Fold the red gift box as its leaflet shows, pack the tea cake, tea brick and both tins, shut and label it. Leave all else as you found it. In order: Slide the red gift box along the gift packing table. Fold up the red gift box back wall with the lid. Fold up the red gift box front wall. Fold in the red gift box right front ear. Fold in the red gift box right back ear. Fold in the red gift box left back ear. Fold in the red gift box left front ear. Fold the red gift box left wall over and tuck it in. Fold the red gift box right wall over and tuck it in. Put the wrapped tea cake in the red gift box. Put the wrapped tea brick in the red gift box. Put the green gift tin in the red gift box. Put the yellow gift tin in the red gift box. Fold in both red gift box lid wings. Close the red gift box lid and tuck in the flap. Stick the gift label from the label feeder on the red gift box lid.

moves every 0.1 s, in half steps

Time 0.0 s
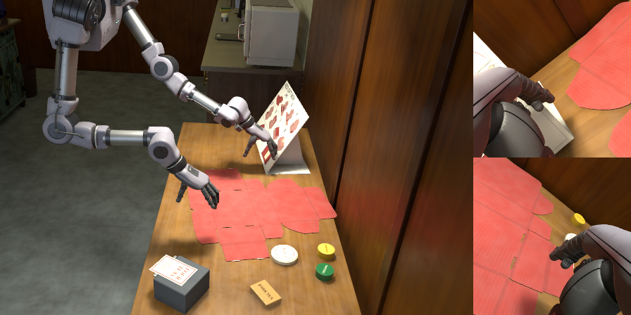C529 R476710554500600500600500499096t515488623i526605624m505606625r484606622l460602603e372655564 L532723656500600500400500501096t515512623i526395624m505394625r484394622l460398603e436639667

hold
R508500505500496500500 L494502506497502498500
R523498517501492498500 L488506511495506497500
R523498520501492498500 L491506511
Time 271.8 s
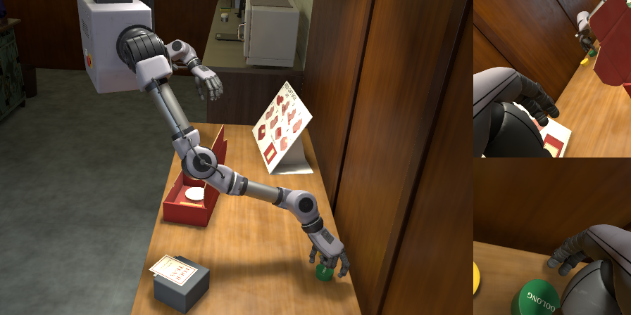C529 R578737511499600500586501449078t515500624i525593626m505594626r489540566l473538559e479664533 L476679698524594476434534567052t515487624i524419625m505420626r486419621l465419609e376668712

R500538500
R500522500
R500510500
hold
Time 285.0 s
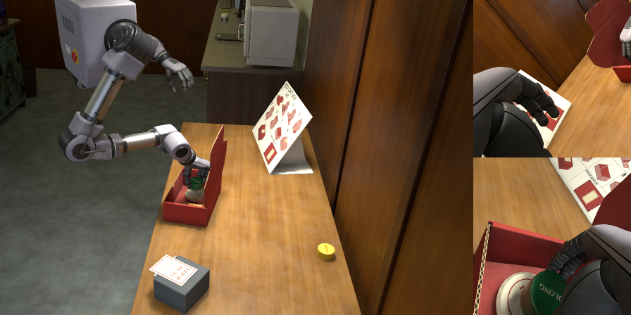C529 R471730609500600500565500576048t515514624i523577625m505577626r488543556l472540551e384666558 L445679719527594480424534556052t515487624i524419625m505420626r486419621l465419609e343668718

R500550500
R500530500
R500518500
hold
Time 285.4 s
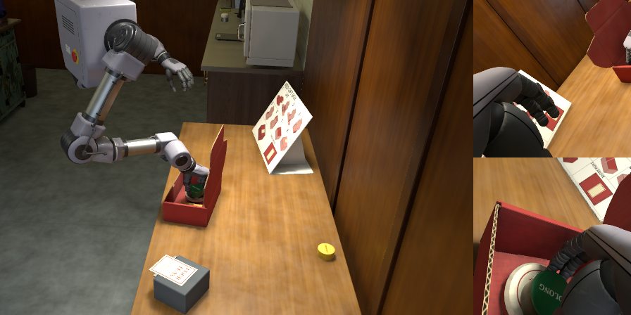C529 R471736609500600500565500576048t515514624i523577625m505577626r488543556l472540551e385667558 L445679719527594480424534556052t515487624i524419625m505420626r486419621l465419609e343668718

hold
hold
hold
Rt501508500i500497500m500496499
Rt499500500i500499500m500499500
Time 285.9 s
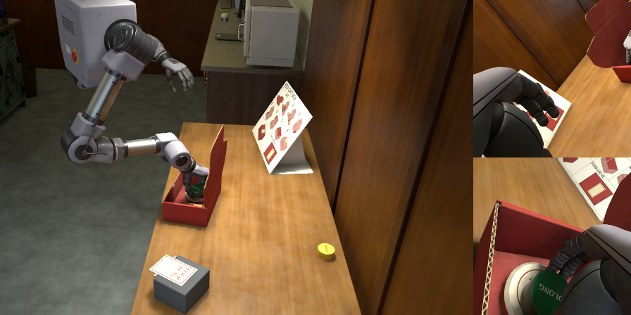C529 R471736609500600500565500576049t515513624i523577625m505577626r488543556l472540551e385667558 L445679719527594480424534556052t515487624i524419625m505420626r486419621l465419609e343668718

Rt500499500i500501500m500501500
hold
Rt501500500i500501500m500501500
Rt500499500i500502500m500501500
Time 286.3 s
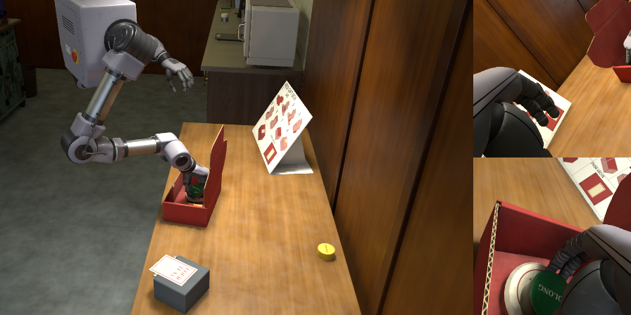C529 R471736609500600500565500576052t515512624i523579625m505579626r488543556l472540551e385667558 L445679719527594480424534556052t515487624i524419625m505420626r486419621l465419609e343668718

Rt500496500i500505500m500506500
Rt500494500i501507500m500508500r500498504l500499504
Rt500496500r500499505l501497505
Rt500499500r500499505l501498506
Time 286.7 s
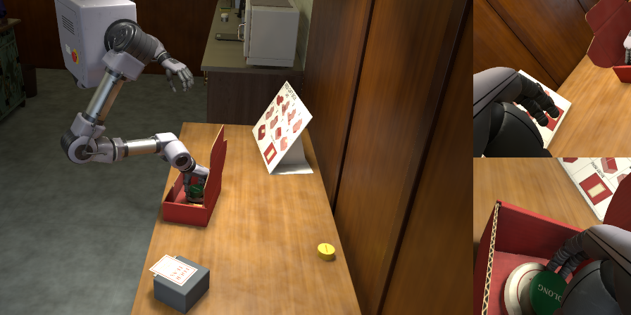C529 R471736609500600500565500576064t515507624i524585625m505586626r488542559l473539554e385667558 L445679719527594480424534556052t515487624i524419625m505420626r486419621l465419609e343668718

Rr500499505l500499505
Rr500499504
Rr500499504
Rl500500501
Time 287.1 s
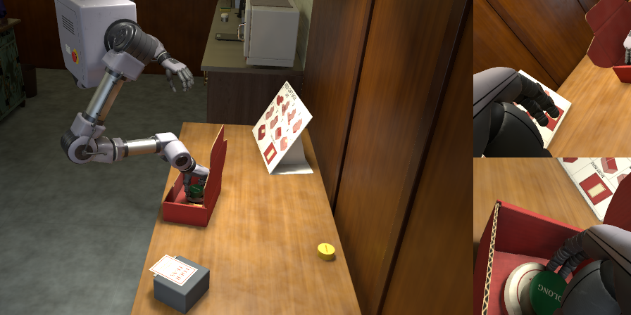C529 R471736609500600500565500576064t515507624i524586625m505586626r489541565l473538559e385667558 L445679719527594480424534556052t515487624i524419625m505420626r486419621l465419609e343668718

hold
hold
R500494500
R500482500
R500462500
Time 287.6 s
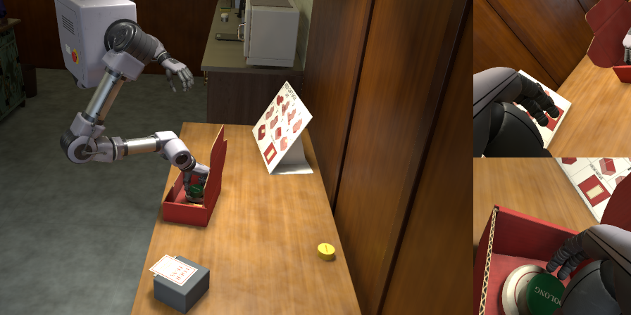C529 R471734609500600500565500576064t515507624i524586625m505586626r489541566l473538559e385667558 L445679719527594480424534556052t515487624i524419625m505420626r486419621l465419609e343668718

R500438500
R501428513507496497500
R501430536520490491500
R503434552529488488500
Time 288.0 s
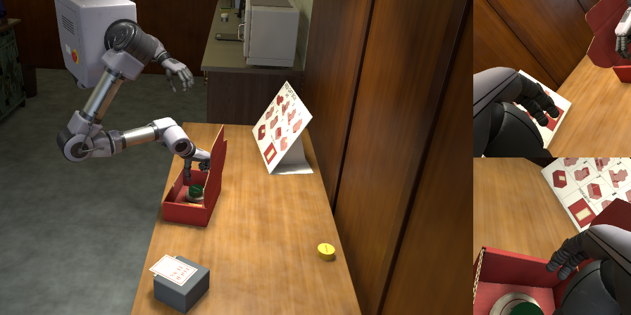C529 R471719614504600509561490579064t515507624i524586625m505586626r489541566l473538559e383666558 L445679719527594480424534556052t515487624i524419625m505420626r486419621l465419609e343668718

R508432558533486485500
R514428559533486485500
R521424561533486485500
R527424562533486485500
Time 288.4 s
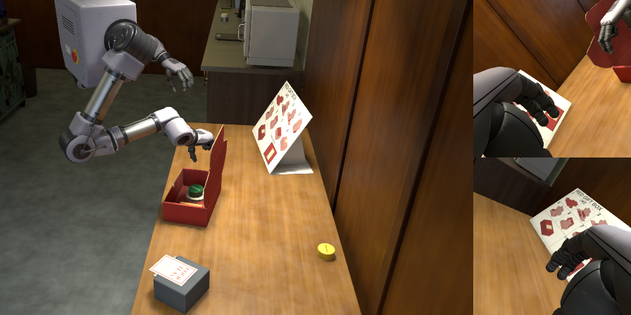C529 R475703627512594532551466579064t515507624i524586625m505587626r489541566l473538559e384667558 L445679719527594480424534556052t515487624i524419625m505420626r486419621l465419609e343668718

R533424564533484485500
R543426563529484488500
R552430559525484490500
R567438555519484493500
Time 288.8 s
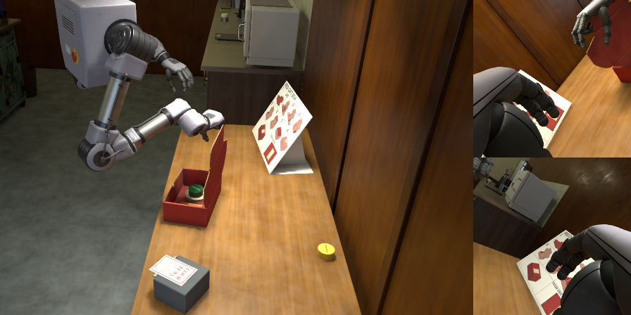C529 R485687641515584552538447576064t515507624i524586625m505587626r489541566l473538559e398673558 L445679719527594480424534556052t515487624i524419625m505420626r486419621l465419609e343668717

R581448544510486499500
R593458529501490503500
R602468511492496505500
R605478491486504507500
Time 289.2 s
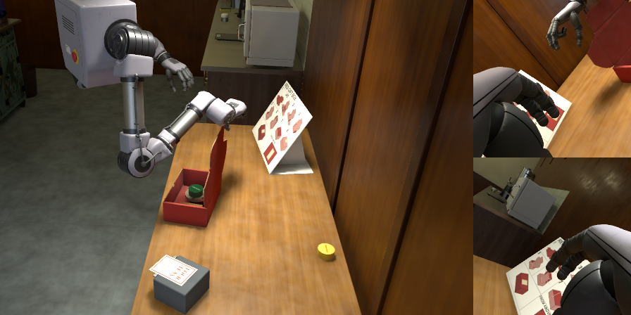C529 R505679646510585551535449578064t515507624i524586625m505587626r489541566l473538559e428678556 L445679719528594480424534556052t515487624i524419625m505420626r486419621l465419609e343668718

R603486473481510511500
R596490457478516512500
R588494444477522514500
R578502434477524514500
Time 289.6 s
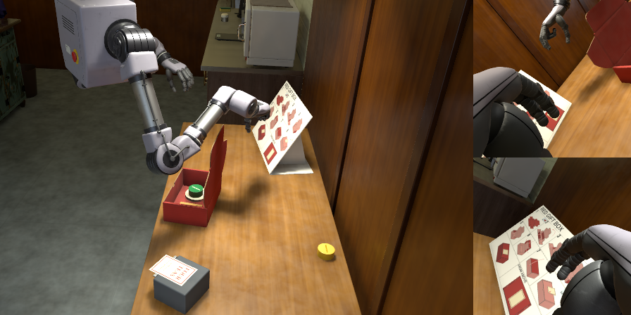C529 R525678636506593536549466580064t515507624i524586625m505587626r489541566l473538559e452672550 L445679719527594480424534556052t515487624i524419625m505420626r486419621l465419609e343668718

R565508428475526513500
R555514421475526513500
R546518418475528513500
R539524413477528514500
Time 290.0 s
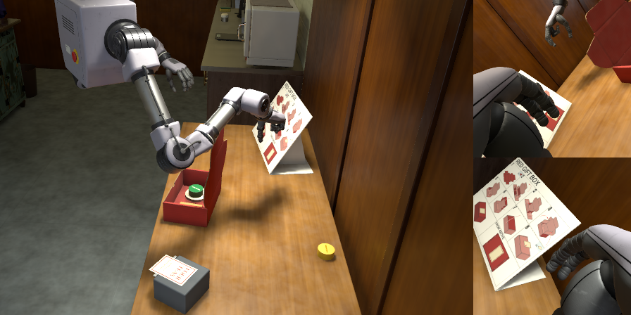C529 R536681618502598518567485573064t515507624i524586625m505587626r489541566l473538559e461662540 L445679719527594480424534556052t515487624i524419625m505420626r486419621l465419609e343668718

R534528413477528514500
R535530408478530512500
R535532408479530510500
R537534405480530509500
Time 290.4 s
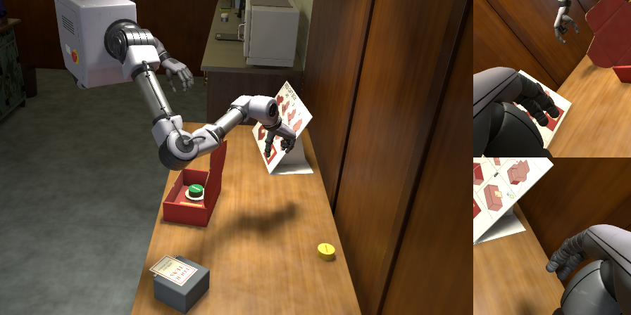C529 R543688598495600503582502558064t515507624i524586625m505587626r489541566l473538559e464653530 L445679719527594480424534556052t515487624i524419625m505420626r486419621l465419609e343668718

R539536409484528506500
R542538408486530503500
R544536409487530501500
R547536409491528499500
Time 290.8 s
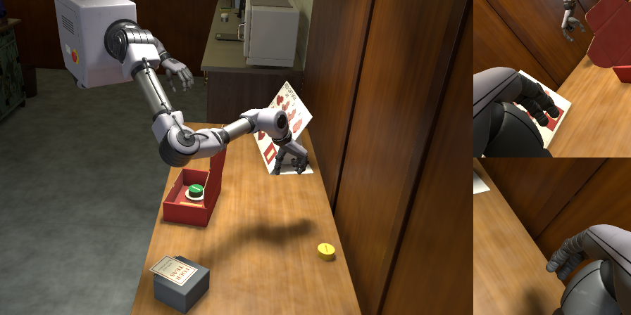C529 R552696578492600496592509538064t515507624i524586625m505587626r489541566l473538559e466647525 L445679719527594480424534556052t515487624i524419625m505420626r486419621l465419609e343668718

R551538409494526498500
R550536411495526497500
R549536415498526496500
R548538414500526493500
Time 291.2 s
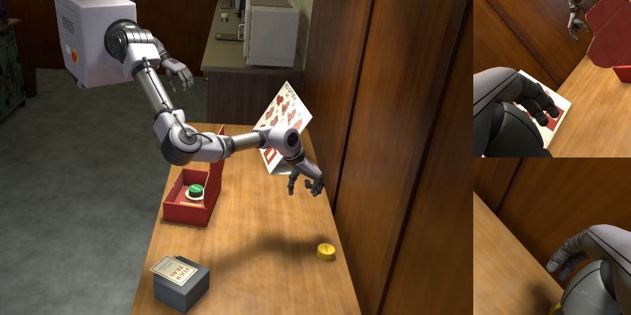C529 R562702561492600495597509522064t515507624i524586625m505587626r489541566l473538559e467645525 L445679719527594480424534556052t515487624i524419625m505420626r486419621l465419609e343668718

R548542414501526491500
R544548412503526492500
R542552415504526490500
R532544435503520492500
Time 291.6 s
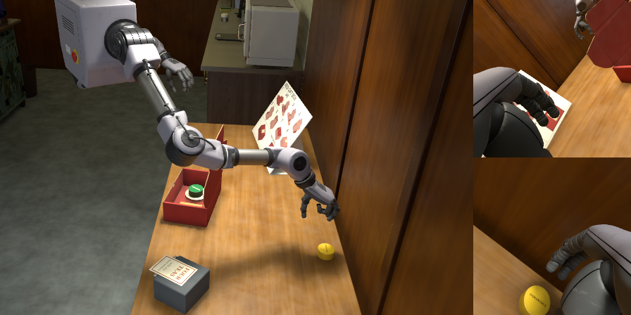C529 R572713541497600498600503500064t515507624i524586625m505587626r489541566l473538559e469649529 L445679719527594480424534556052t515487624i524419625m505420626r486419621l465419609e343668718

R515524469
R503506495
hold
hold
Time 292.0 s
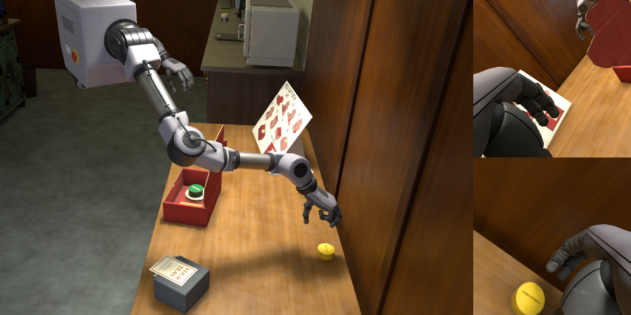C529 R573715539498600498600502499064t515507624i524586625m505587626r489541566l473538559e470650531 L445679719527594480424534556052t515487624i524419625m505420626r486419621l465419609e343668718

R506512487501506498500
R510520478502508497500
R506518483502506497500
hold
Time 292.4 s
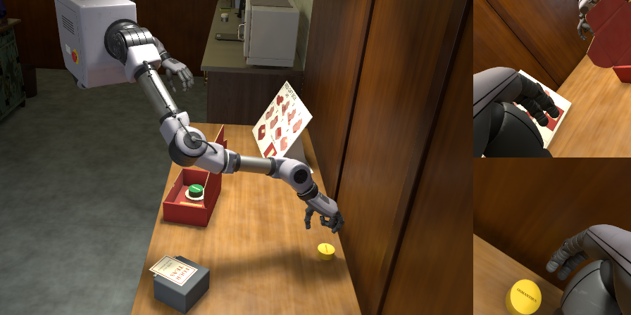C529 R575718535500600500600500495064t515507624i524586625m505587626r489541566l473538559e471651533 L445679719527594480424534556052t515487624i524419625m505420626r486419621l465419609e343668718

R501500498
hold
B500499501
B499491505
B497479513
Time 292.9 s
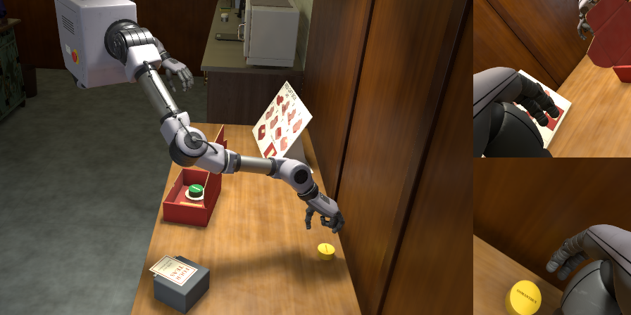C529 R575718536500600500600500495064t515507624i524586625m505587626r489541566l473538559e472651532 L445679719527594480424534556052t515487624i524419625m505420626r486419621l465419609e343668716

B495472517
B496477514
hold
hold
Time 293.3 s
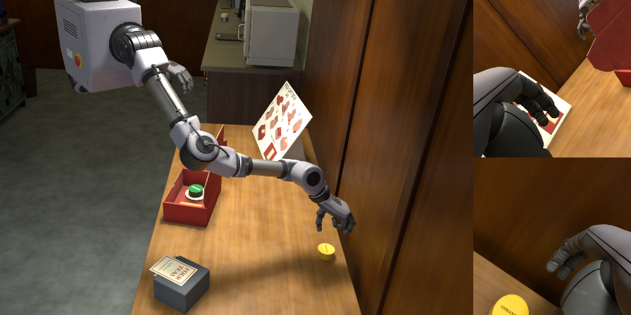C529 R583718533500600499600500499064t515507624i524586625m505587626r489541566l473538559e479651527 L445679711528594481422534552052t515487624i524419625m505420626r486419621l465419609e344668706

hold
hold
hold
hold
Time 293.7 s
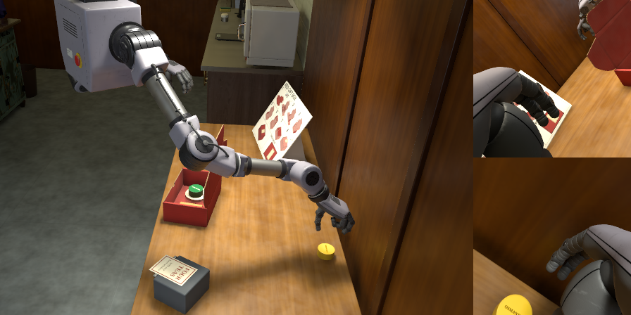C529 R583718534500600500600500499064t515507624i524586625m505587626r489541566l473538559e479651528 L445679713528594481422534553052t515487624i524419625m505420626r486419621l465419609e344668707

hold
hold
R501522498
R502548501t500496500i500504500m500504499
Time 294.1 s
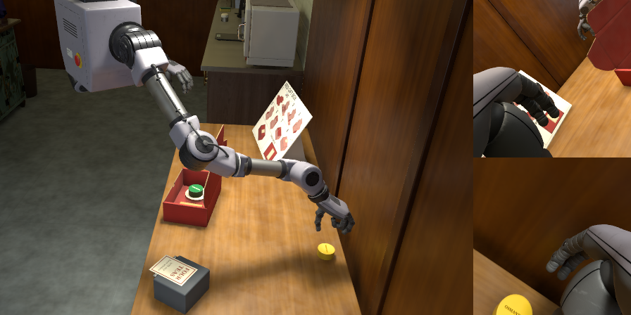C529 R583719534500600500600500499064t515507624i524586625m505587626r489541566l473538559e479652529 L445679712528594481422534553052t515487624i524419625m505420626r486419621l465419609e344668707

R501574503t500493500i501508500m500507499
R502586504t500493500
R502578501m500504500
R501562503
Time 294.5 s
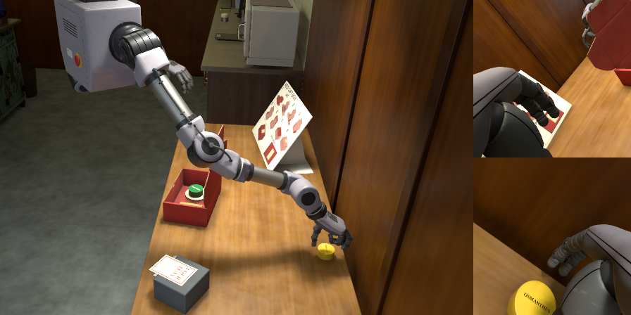C529 R583736535500600500600500499078t515500624i525593625m505593625r489541566l473538559e484657543 L445679713528594481422534553052t515487624i524419625m505420626r486419621l465419609e344668707

R500538500
R498522499
R500510500
hold
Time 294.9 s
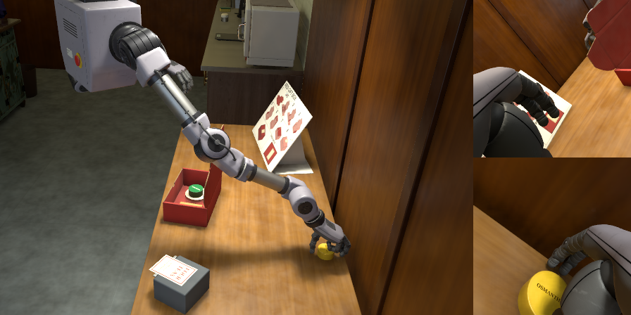C529 R583742535500600500600500499079t515500624i525594625m505594625r489541566l473538559e487657549 L445679713528594481422534553052t515487624i524419625m505420626r486419621l465419609e344668707

hold
hold
Rt500502500i500497500m500498500
Rt500505500i499494500m500495500
Rm500495500
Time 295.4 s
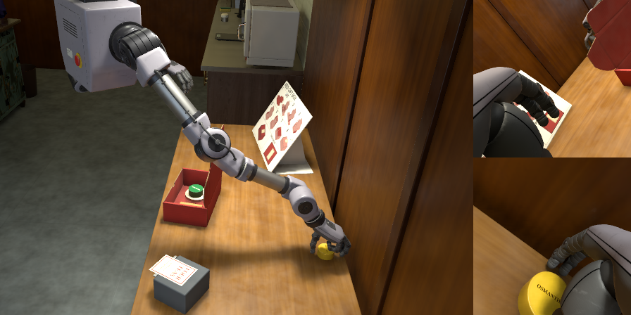C529 R583741535500600500600500499075t515502624i525591625m505592625r489541566l473538559e487657549 L445679713528594481422534553052t515487624i524419625m505420626r486419621l465419609e344668707

Rt500505500i499494500m500495500
Rt500505500i499494500m500495500
Rt500505500i499494500m500495500
Rt500505500i499495500m500495500
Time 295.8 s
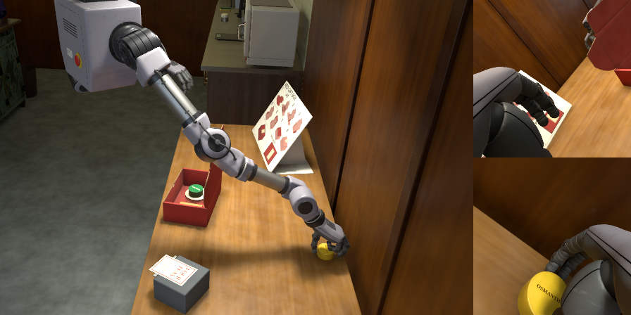C529 R583741535500600500600500499062t515508624i524583625m505585625r489541566l473538559e487657549 L445679713528594481422534553052t515487624i524419625m505420626r486419621l465419609e344668707

Rt500504500i500495500m500495500
Rt500505500i500495500m500495500
Rt500504500i500495500m500495500
Rt500499500i500495500m500495500
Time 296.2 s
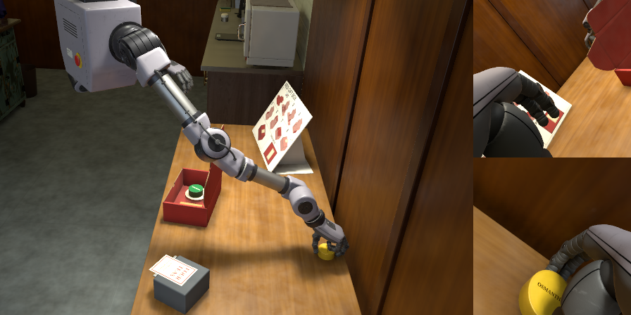C529 R583741535500600500600500499052t515512624i523578625m505579625r489541566l473538559e487657549 L445679713528594481422534553052t515487624i524419625m505420626r486419621l465419609e344668707

Rt500499500i500501500m500495500
Ri500501500m500495500
Rm500495500
Rt501506500i500496500m500499500
Rt501513499i499494499m500497499r500500497l500500498
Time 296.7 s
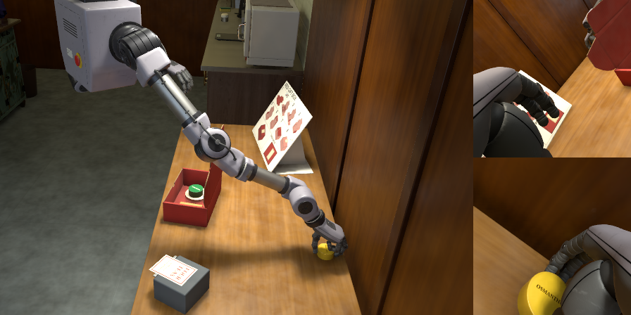C529 R583741535500600500600500499051t515510624i523577625m505575626r489541566l473538559e487657549 L445679713528594481422534553052t515487624i524419625m505420626r486419621l465419609e344668707

Rt501518498i499492499m500495498
Rt501515498m500493498r500500497l500500497
Rt501516498i499491499m500492498r500500497
Rl500500498
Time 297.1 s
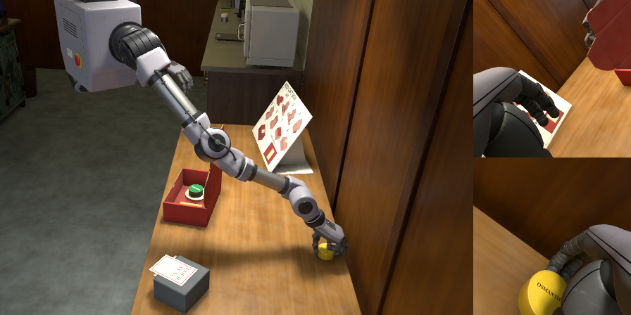C529 R583741535500600500600500499048t515513624i523576625m505575625r489541562l473538556e487657549 L445679713528594481422534553052t515487624i524419625m505420626r486419621l465419609e344668707

Rr500500497l500500498
hold
Rm500492498r500501497l500500498
hold
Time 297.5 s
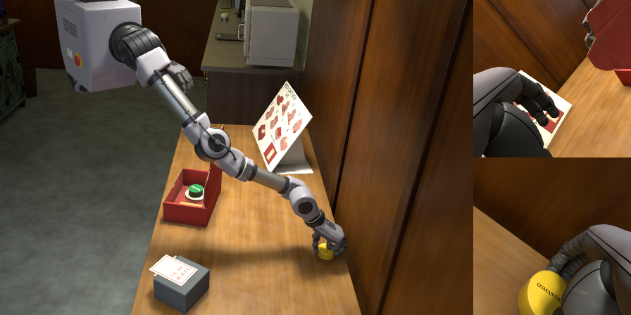C529 R583741535500600500600500499048t515513624i523576625m505575625r488541558l473538554e487657549 L445679713528594481422534553052t515487624i524419625m505420626r486419621l465419609e344668707

Rr500501498l500501498
hold
Rr500501498l500501498
R501492498
R501482498
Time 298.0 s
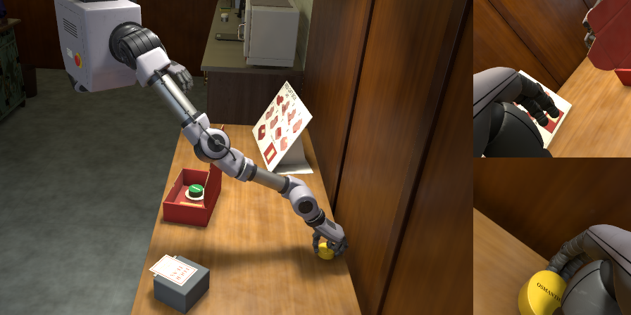C529 R583740535500600500600500499048t515513624i523576625m505575625r488543556l473539551e487657548 L445679713528594481422534553052t515487624i524419625m505420626r486419621l465419609e344668707

R499460497t500515498l500501499
R500440504503500499500
R506428532508492498500
R510428563513484494500
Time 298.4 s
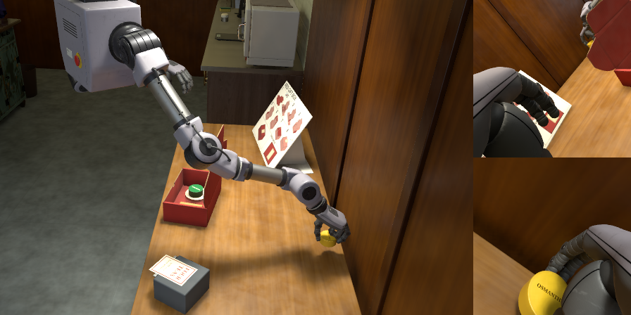C529 R583730537501600502600499501048t514512624i523576625m505575625r488543556l472540551e481657538 L445679712528594481422534553052t515487624i524419625m505420626r486419621l465419609e344668707

R504434586518478495500
R492442590518478497500
R484446592517478499500
R477452592516478501500t502516499l500501500
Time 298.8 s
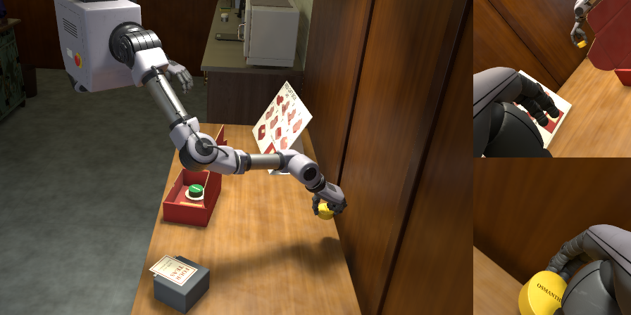C529 R583717556503599514599495516048t514512624i523576625m505575625r488543556l472540551e478654532 L445679713528594481422534553052t515487624i524419625m505420626r486419621l465419609e344668707

R469458594518476502500
R461460594518476505500
R455464590517478506500
R451466587516478505500
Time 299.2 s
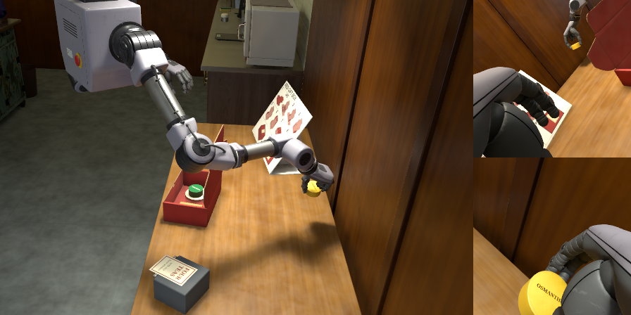C529 R574708576497597525595495531048t514512625i523576625m505575625r488543556l472541551e476654528 L445679713528594481422534553052t515487624i524419625m505420626r486419621l465419609e344668707

R446468584516478505500
R442468584517478506500
R437470581516480508500
R435470579516480508500
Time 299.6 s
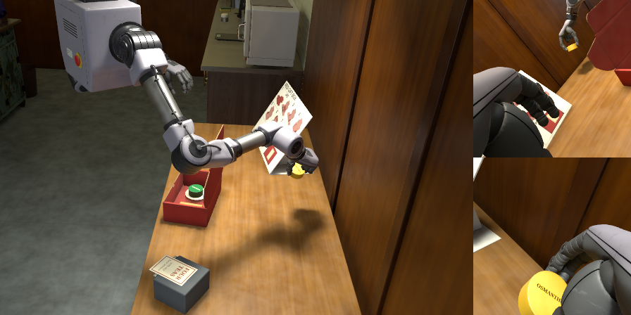C529 R562701594489593534589495544048t514512625i523576625m505575625r488543556l472541551e474654527 L445679713528594481422534553052t515487624i524419625m505420626r486419621l465419609e344668707

R432470577516480508500
R430470572516480508500
R426470571515478510500
R424470570515478510500
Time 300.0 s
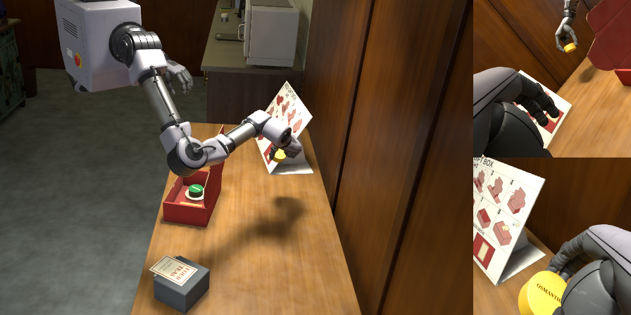C529 R544694612476588542581494558048t514512625i523576625m505575625r488543556l472541551e471656527 L445679713528594481422534553052t515487624i524419625m505420626r486419621l465419609e344668707

R425468566516480508500t503516498
R422466562516482508500
R419466560518482509500
R418466557518482509500
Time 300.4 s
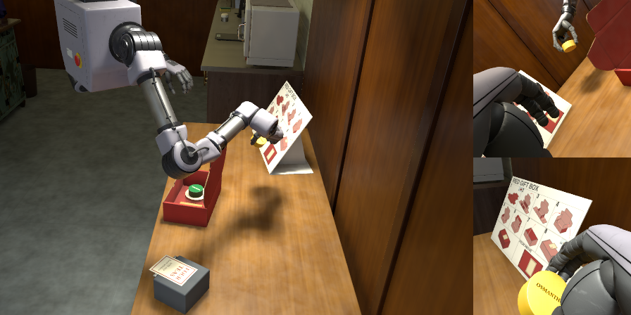C529 R526687625465580548573491568048t515512625i523576625m505575625r488543556l472541551e467660529 L445679713528594481422534553052t515487624i524419625m505420626r486419621l465419609e344668707

R418464554518480509500
R416462553518480509500
R418460550518482509500
R415458548518484509500
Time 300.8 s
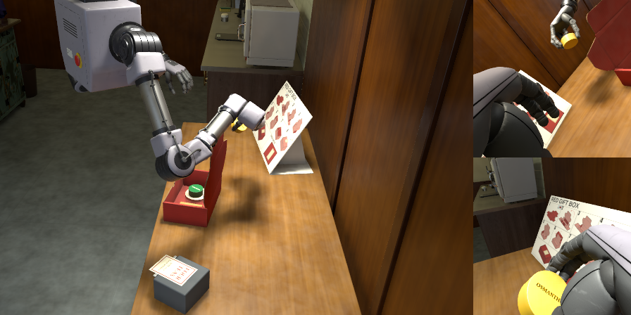C529 R508678636454572552564486575048t515512625i523576625m505575625r488543556l472541551e462665532 L445679713528594481422534553052t515487624i524419625m505420626r486419621l465419609e344668707

R413456547521486508500
R413456544522486510500
R412458541524488511500t500516498
R413460539525492509500
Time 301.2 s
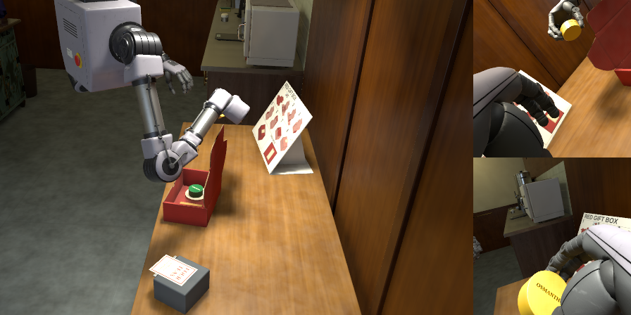C529 R489669645445559559558477578048t515512625i523576625m505575625r488543556l472541551e451672539 L445679713528594481422534553052t515487624i524419625m505420626r486419621l465419609e344668707

R411472538526500512500
R416486534525506513500
R447494520515506510500
R481498507
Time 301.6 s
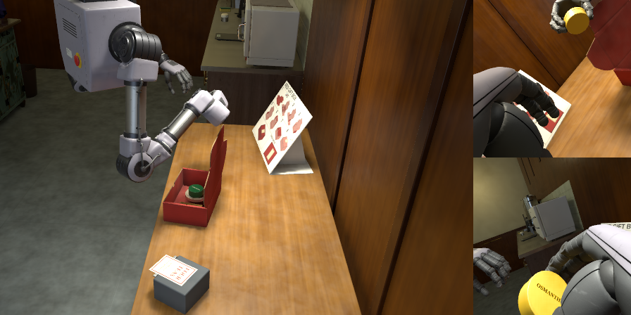C529 R475665652443547568562471573048t514512625i523576625m505575625r488543556l472541551e429679552 L444679713528594481422534553052t515487624i524419625m505420626r486419621l465419609e344668707

hold
hold
R487532494497514505500
R477562488493528507500
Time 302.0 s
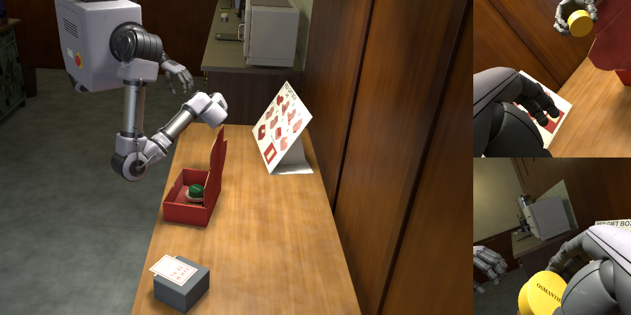C529 R475667651445547569565472570048t514512625i523576625m505575625r488543556l472541551e424678553 L445679713528594481422534553052t515487624i524419625m505420626r486419621l465419609e344668707

R473582476486532507500
R482586465477530502500
R490584453472526496500
R491582444468522494500
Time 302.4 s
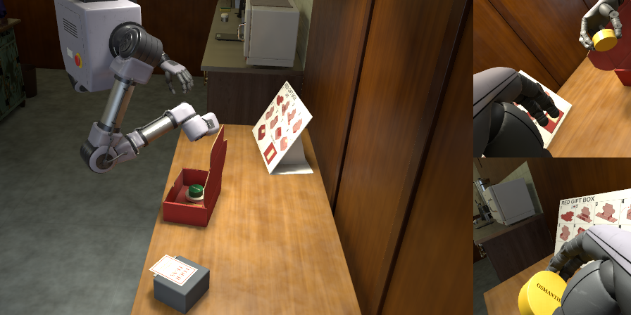C529 R471688643462558572581484556048t514512625i523576625m505575625r488543556l472541551e400673556 L445679713528594481422534553052t515487624i524419625m505420626r486419621l465419609e344668707

R489578436465518492500
R490570434464514489500
R489562431464512489500
R490556427463508488500
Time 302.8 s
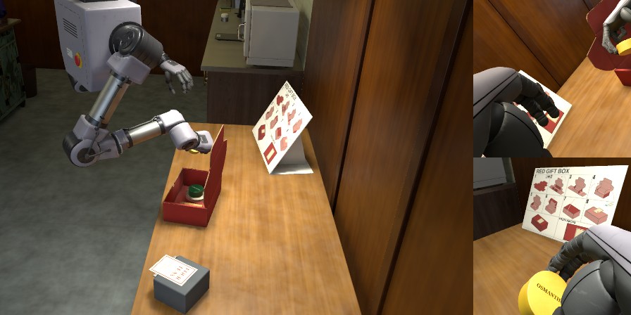C529 R469701630472575560585491551048t514512625i523576625m505575625r488543556l472541551e389666553 L445679713528594481422534553052t515487624i524419625m505420626r486419621l465419609e344668707

R491548425464506486500
R492542424464504486500
R492536424463502484500
R495528423463500484500
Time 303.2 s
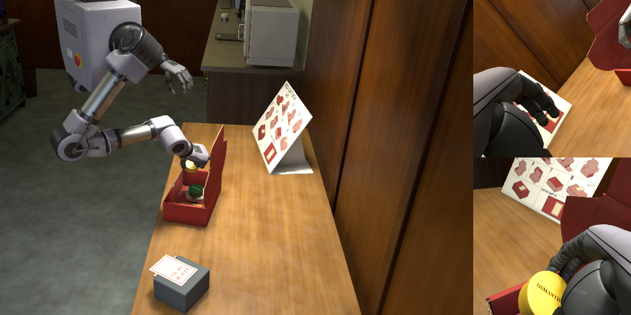C529 R467711613482590539586495550048t514512625i523576625m505575625r488543556l472541551e382660548 L445679713528594481422534553052t515487624i524419625m505420626r486419621l465419609e344668707

R495520426465498485500
R496514424463496484500
R499508428466494483500
R500504433466492483500
